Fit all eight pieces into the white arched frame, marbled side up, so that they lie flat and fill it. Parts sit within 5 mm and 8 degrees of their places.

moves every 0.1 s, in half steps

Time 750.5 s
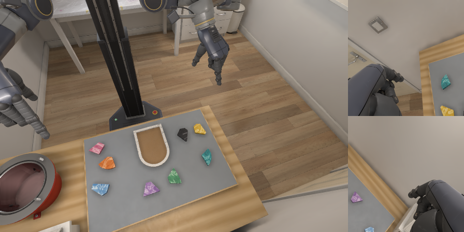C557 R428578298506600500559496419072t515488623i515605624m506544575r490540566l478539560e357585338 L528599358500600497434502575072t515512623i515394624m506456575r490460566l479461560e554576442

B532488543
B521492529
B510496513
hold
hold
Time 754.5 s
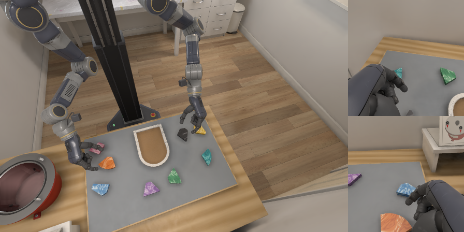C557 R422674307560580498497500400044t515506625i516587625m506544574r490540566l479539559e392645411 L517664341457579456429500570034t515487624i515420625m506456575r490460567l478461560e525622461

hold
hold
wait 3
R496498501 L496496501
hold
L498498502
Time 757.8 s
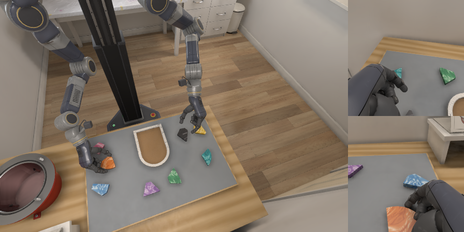C557 R428686306560580497497499400036t517511624i515581625m506544574r490540566l479539559e391645411 L517663341457579456429500570034t515487624i515420625m506456575r490460567l478461560e525622461

R499494504e508498501
R501482504t499505500
R504460502500498500500t499504500i500501500
R512448502500494500500i500496500r500500499
R538460503500482500500t500506500i501491500m500500497r500500497l500500498
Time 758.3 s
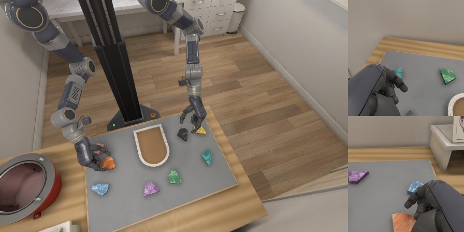C557 R431677306560580500500500400029t515517624i515579625m506544574r490540566l479539559e390646410 L517663341457579456429500570034t515487624i515420625m506456575r490460567l478461560e525622461

R570480507500468498500t500502500i500497500m500500501r500501500l500500501
R592494510500458498500t500503500i500495500r500500501l500500501
R601500511500452500500t499503500i499495500m500500502
R609502512500448500500t500503500i500495500
R618500511500446498500t500504500i500495500
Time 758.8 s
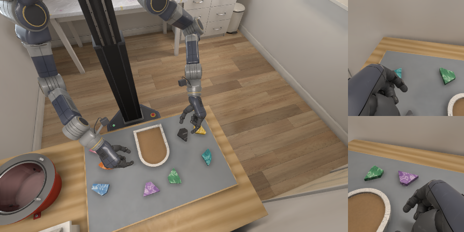C557 R458677310554580525542500409020t515522624i515571625m506544574r490540566l479539560e365645381 L517663341457579456429500570034t515487624i515420625m506456575r490460567l478461560e525622461

R622496509500446498500t500504500i500495500
R620496509498448498500t500504500i500495500
R602498509498458498500t500504500i500495500
R576500508498470498500t500504500i500495500
R542502505500482498500t500504500i500495500
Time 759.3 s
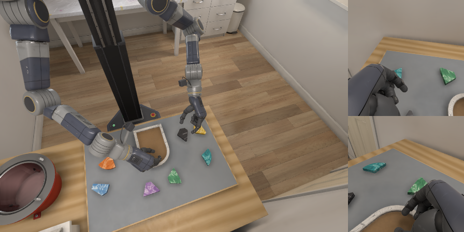C557 R484677313540580544574500432011t515528624i515563626m506544574r490540566l479539560e375632349 L517663341457579456429500570034t515487624i515420625m506456575r490460567l478461560e525622461

R516504504t500504500i500494500
R502504502t500504500i501494500
R498502502498500498500t500504500i501494500
Rt500504500i501494500
R498498500t499504500i500494500
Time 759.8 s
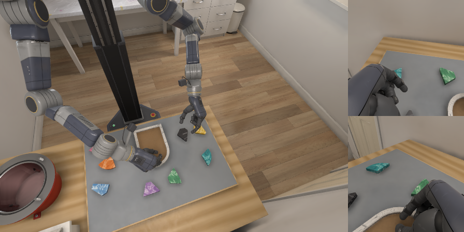C557 R485678313540580545575500434001t515534624i517555626m506544574r490540566l479539560e378631348 L517663341457579456429500570034t515487624i515420625m506456575r490460567l478461560e525622461

Rt499505500i500495499
Rt500505500
R498496502t500496500i499510500
R498488502t500486500i498520500e495494491
R494480501t500478500i498526500
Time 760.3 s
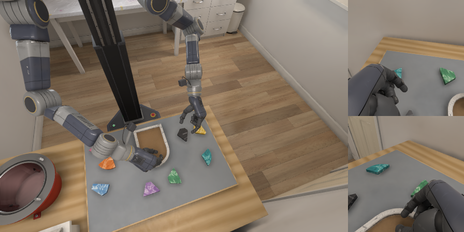C557 R485676313540580544575500434010t515529625i515564625m506544574r490540566l479539560e377631347 L517663341457579456429500570034t515487624i515420625m506456575r490460567l478461560e525622461

R482476498t500475500i499527500
R462480495t500482500
R431486487
R406492482
R390492478e440510531
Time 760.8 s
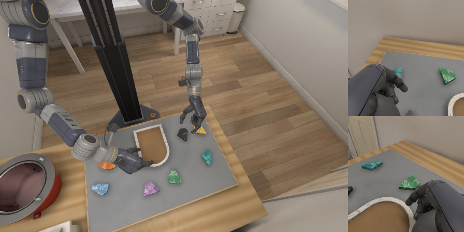C557 R471673310540580544575499433043t515507625i515587625m506544574r490540566l479539560e368633351 L517663341457579456429500570034t515487624i515420625m506456575r490460567l478461560e525622461

R382492477e442506531
R380492477e448504532
R380494477e454500528
R380494477e457496523
R384492477
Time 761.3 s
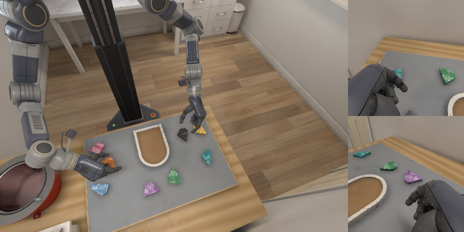C557 R436671302540580544575499433043t515507625i515587625m506544574r490540566l479539560e353634360 L517663341457579456429500570034t515487624i515420625m506456575r490460567l478461560e525622461

R394492478
R413494483
R445496489
R474498495
R492498499
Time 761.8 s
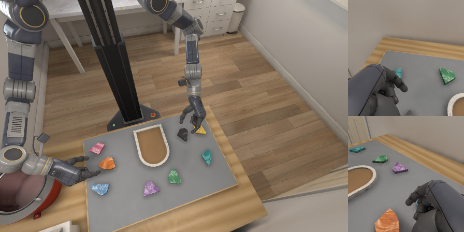C557 R420670299540580544575499434043t515507625i515587625m506544574r490540566l479539560e348633363 L517663341457579456429500570034t515487624i515420625m506456575r490460567l478461560e525622461

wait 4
R500500502
hold
hold
R506500499500502500500t500502500i500498500 L490500499500502500500t500502500i499498500
R515500494502506500500i500497500 L477502491500506500500t500507500i499493500
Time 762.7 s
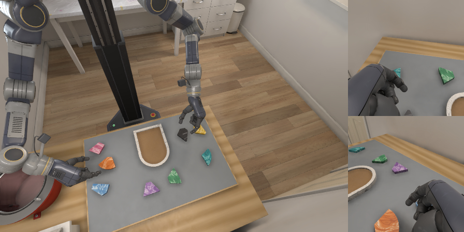C557 R421670298540580544574500433042t515508625i515586625m506544574r490540566l479539560e348633362 L515663341456579457430500571036t515488624i515418625m506456575r490460567l478461560e525622461

R535502478502516498500t501507500i501493500m500500497r500500497l500500498 L448506477500516500500
R557504463500526498500t501500500i500499500m500499500r500500499l501500500e518500482 L422510466500524500500
R576504455500534498500t500505500i500495500m500500499r500500499l500500499 L403512457500528500500
R587504449502540496500t500499500i500502500m500500501r500500501l500500501 L393514452498530500500
R591504447502542496500m500500501r500500501 L389512452498532500500e511516415
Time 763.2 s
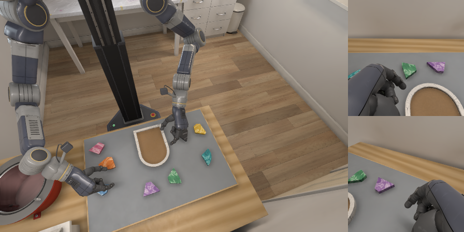C557 R440671286553578533552501415036t515512625i515582626m506544573r490540565l478539559e354633357 L491667330447579469449500586044t515494624i514413625m506456575r490460567l478461560e527627447

R589504447501542496500 L389512452500534500500e512510407
R583504452498538498500 L389512452500534502500e504508402
R570504460498532498500 L387514451500532502500e497504397
R546500474498522498500 L387514451498532500500e494496390
R524498487500512498500 L389512452498532500500e489488384
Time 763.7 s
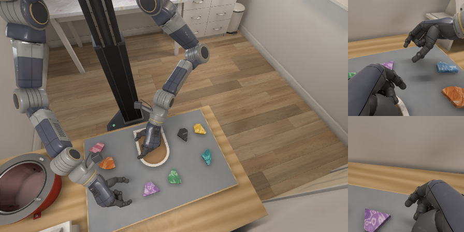C557 R458672275561577518528500404038t515510625i515584625m506543574r490540566l478539560e365631350 L461671317439579487479500598044t515494624i514413625m506456575r490460567l478461560e528628419

L389512452498532500500e483476379
L393510452498530502500e475466378
R500498502498500500500 L413510459498524502500e473466398
L437508470500516502500
L468506484500508500500
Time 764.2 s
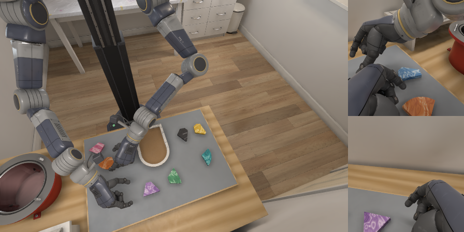C557 R459672275562577517526500404038t515510625i515584625m506543574r490540566l478539560e366631349 L438674307437578501501499600044t515494624i514413625m506456575r490460567l478461560e522621391

R499498504 L491504495498504500500
hold
hold
hold
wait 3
L499498504
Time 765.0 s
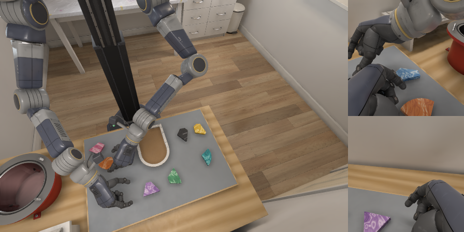C557 R459672275562577517527500404038t515510625i515584625m506543574r490540566l478539560e366631349 L437675306438578502503500600044t515494624i514413625m506456575r490460567l478461560e521620389

hold
hold
hold
L494508503
L485516504
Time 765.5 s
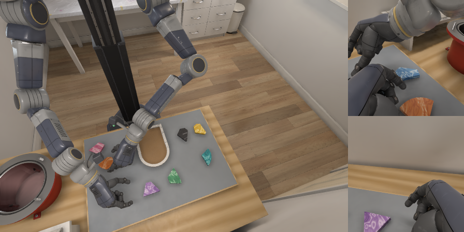C557 R459672275562577517527500404038t515510625i515584625m506543574r490540566l478539560e366631349 L436676306438578502503500600044t515494624i514413625m506456575r490460567l478461560e521621389

L479524503
L475528503
L477530503
L484528502
L492522503
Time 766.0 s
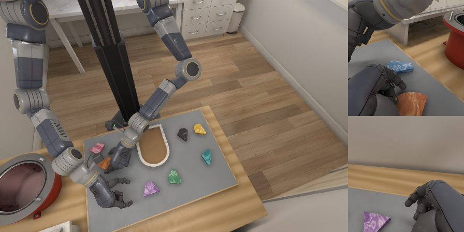C557 R459672275562577517527500404038t515510625i515584625m506543574r490540566l478539560e366631349 L431684306438578502503500600044t515494624i514413625m506456575r490460567l478461560e515624388

L498516504
hold
hold
hold
Lt500494500i501505500
Lt500493500
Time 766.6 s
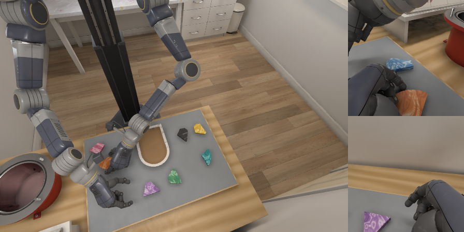C557 R459672275562577517527500404038t515510625i515584625m506543574r490540566l478539560e366631349 L431685306438578502503500600041t516492624i515415625m506456575r490460567l478461560e514625388

Li500505500
Lt499495500i500505500
Li500505500
Lt499497500i500505500
Lt499496500i500505500
Lt499499500i500501500r500500499
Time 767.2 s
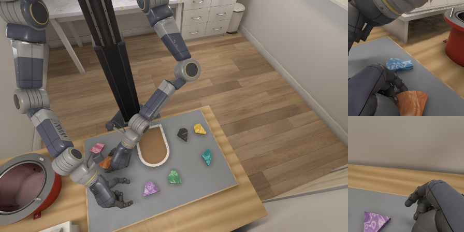C557 R459672275562577517527500404038t515510625i515584625m506543574r490540566l478539560e366631349 L431685306437578502503500600034t516488624i515422625m506456574r490460566l478461560e514625388

Lt500494500i501505500m500500498r500500498l501500498
Lt500493499i501506499m500500497r500500497l501500497
L500498502t500492499i501507499m500500497r500500497
L498490502t499491499i500507499m500500497r500500497l501500497
L500476502500498500500m500500497r500500497
L503460504t500492500m500500497r500500497l500500498e511496505
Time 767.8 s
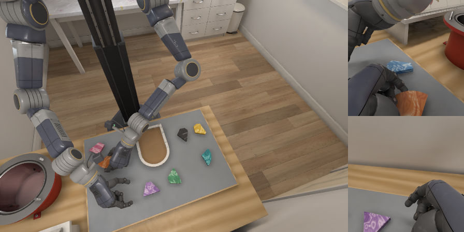C557 R459672275562577517527500404038t515510625i515584625m506543574r490540566l478539560e366631349 L431683306438578502502500600032t515486624i515422625m506456570r490460562l479461556e514625389

L513452506500494500500m500500497r500500497l500500498e518498514
L543464512500482500500e516520546
L572482517500468500500m500500497r500499498l500499498e509544584
L596492520500456502500e494558608
L610498524500450500500e477558618
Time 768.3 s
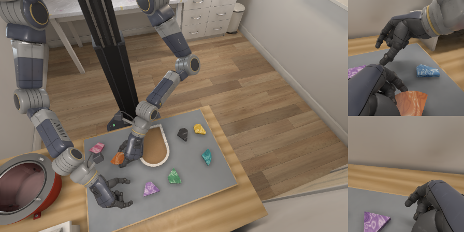C557 R459672275562577517527500404038t515510625i515584625m506543574r490540566l478539560e366631349 L448676309439578484475500597032t515486625i515422625m506456565r490460559l479460553e517633406

L616500525500448500500t502492499m500499499r500499499l500499499e459552614
L616500525500448500500e445544602
L614500523500448498500e435534584
L608502522500450498500t500493499r499499499e433526564
L586504519500460500500e444516541
